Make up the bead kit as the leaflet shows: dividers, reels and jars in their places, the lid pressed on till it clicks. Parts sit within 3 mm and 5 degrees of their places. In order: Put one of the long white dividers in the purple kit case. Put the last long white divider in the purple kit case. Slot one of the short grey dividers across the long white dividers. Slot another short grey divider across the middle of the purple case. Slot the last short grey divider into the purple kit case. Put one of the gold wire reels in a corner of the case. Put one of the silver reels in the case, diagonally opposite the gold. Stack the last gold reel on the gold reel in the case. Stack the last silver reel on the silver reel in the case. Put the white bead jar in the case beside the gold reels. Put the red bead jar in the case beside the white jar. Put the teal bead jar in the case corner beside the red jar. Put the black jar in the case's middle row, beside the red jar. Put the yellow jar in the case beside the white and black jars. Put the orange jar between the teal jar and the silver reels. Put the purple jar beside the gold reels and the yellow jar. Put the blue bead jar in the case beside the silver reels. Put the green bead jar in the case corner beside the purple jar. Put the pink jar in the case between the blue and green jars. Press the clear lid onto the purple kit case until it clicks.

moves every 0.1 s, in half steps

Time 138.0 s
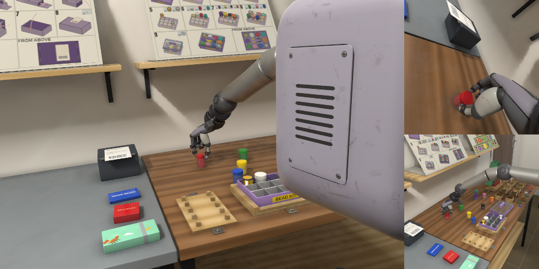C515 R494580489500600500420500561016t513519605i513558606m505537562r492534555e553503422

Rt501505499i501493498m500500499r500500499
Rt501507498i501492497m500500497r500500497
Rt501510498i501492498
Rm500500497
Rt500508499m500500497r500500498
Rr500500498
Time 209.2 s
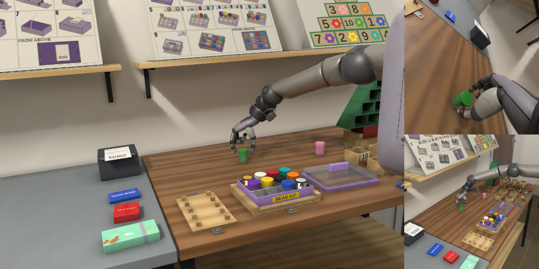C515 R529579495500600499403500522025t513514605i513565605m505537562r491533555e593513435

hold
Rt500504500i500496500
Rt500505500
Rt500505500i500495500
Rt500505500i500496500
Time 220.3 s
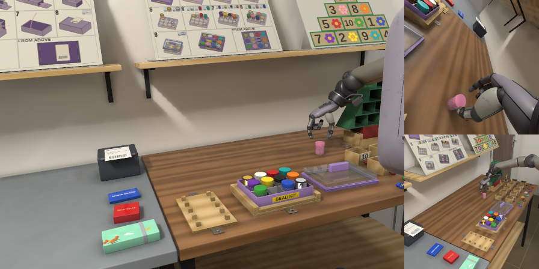C515 R594574502500600500403501523025t513514604i513565605m505537562r491534556e636506431

R500502497501502502500
hold
R499498498
hold
R499504498
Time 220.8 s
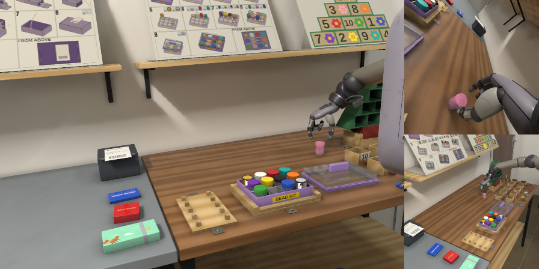C515 R594574502500600500403500524025t513514604i513565605m505537562r491534556e636506431

R499516498
R499526498
R499530498
R499522498
hold
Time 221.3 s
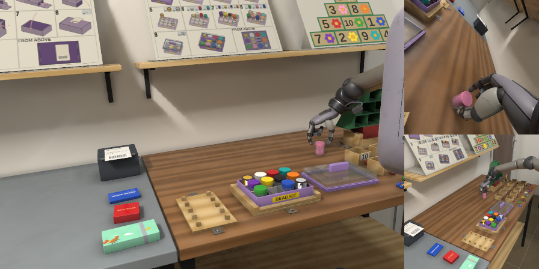C515 R594579502500600500403500524025t513514604i513565605m505537562r491534556e634509432

hold
hold
Rt500505500i500495500
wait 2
Rt500504500i500496500
Ri500496500
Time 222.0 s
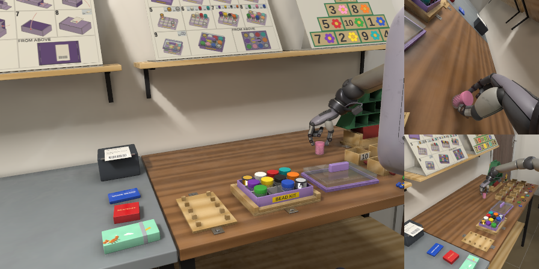C515 R594580502500600500403500524017t513519604i513560605m505537562r491534556e634509432

Rt500504500i500496500
Rt500501500i500498500
Rt500506499i500494499m500500498r500500498
Rm500500497
R499500498t501508498i501492498r500500497
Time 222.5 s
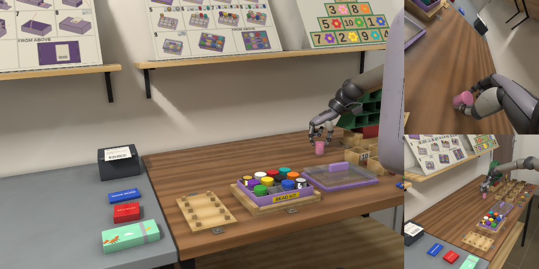C515 R594580502500600500403500524015t513520604i512558605m505537560r491534554e634509432

Rm500500497
Rr500500498
Rm500500497r500500498
Rt500508499r500500498
R500496497
R500486497m500500498r500501498
R500474497500498500500
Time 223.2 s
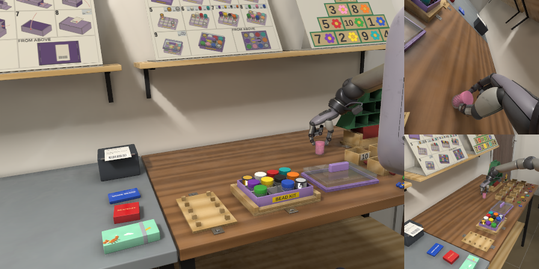C515 R594579502500600500403500524015t513520605i513558605m505537555r491534550e634509432

R496452495500490500500
R492436488500482500500
R481426472500476500500r500501499e522472489
R470428454500474500500
R465444445500470500500
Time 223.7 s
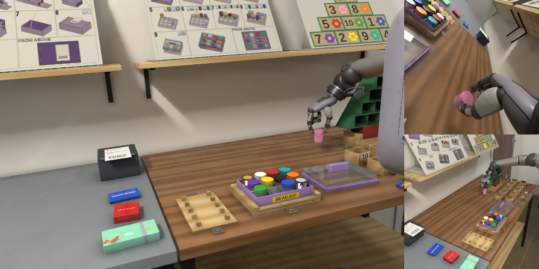C515 R590566497500600500401500511015t513520605i513558605m505537554r491536548e637504430

R467462444499466498500
R464480441499462498500
R459490435500460500500
R446494417500458500500
R437496401500458500500
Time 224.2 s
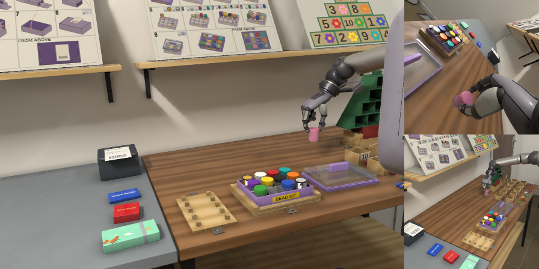C515 R581563483500600500402500482015t513520605i513558605m505537554r491536548e640501429

R429496389500456500500
R425498385498456501500
R425498385498454501500
R424498383497454500500e484494506
R425498382499454498500e475494511
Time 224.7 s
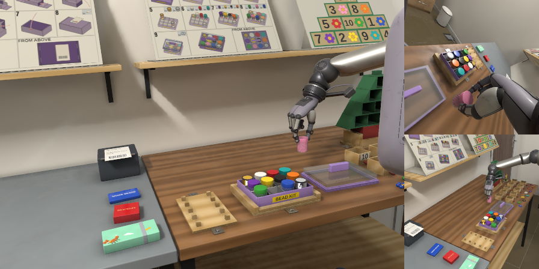C515 R566563460500600500412500452015t513520605i513558605m505537554r491536548e640499429

R425498382500454500500e469496514
R427498383500454500500
R425498385498454501500
R429498389498456501500
R433498397498458501500
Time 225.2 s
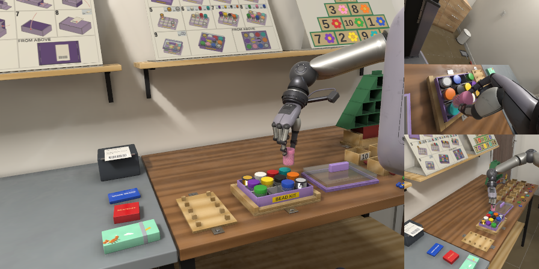C515 R550562436500600500433500426015t513520605i513558605m505537554r491536548e631497432

R446500414500458500500
R456500429500460500500
R461502438500468500500
R463506442500480500500
R469512453498488501500e463510506
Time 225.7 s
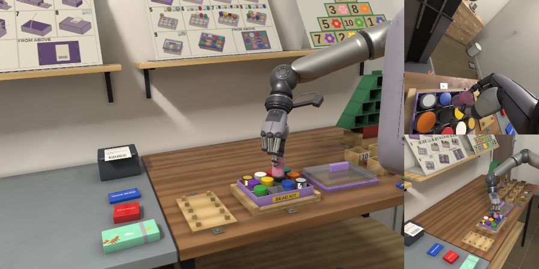C515 R541563422500600500452500412015t513520605i513558605m506537554r491536548e619495435

R478516466e480514504
R488514481498496501500
hold
hold
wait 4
R500508497
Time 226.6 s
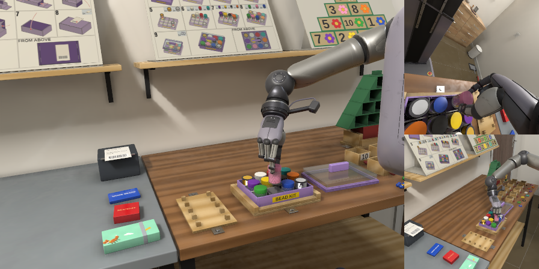C515 R539566419500600499454499411015t513520605i513558605m506537554r491536548e616497436

R499518496503500500500
R499530496
R499538496
R500542497500500500500
R500544497
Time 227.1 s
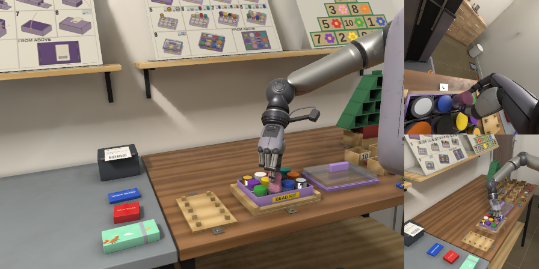C515 R539572419500600500454500411015t513520605i513558605m506537554r491536548e615500436

R499536498
R499526498t500506499i500495499
R499514498t500502500i500498500
Rt500499500i500501500
Rt500498500i500502500
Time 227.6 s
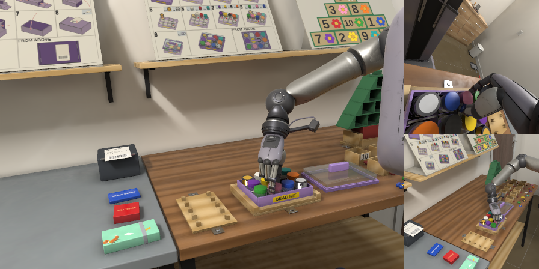C515 R539577419500600500454500411016t513519605i513559605m506537554r491536548e613502436

Rt500497500i500503500
Rt500497500
Rm500500501r500500501
Rm500499504r500499504
Ri500501500m500500505r500498505
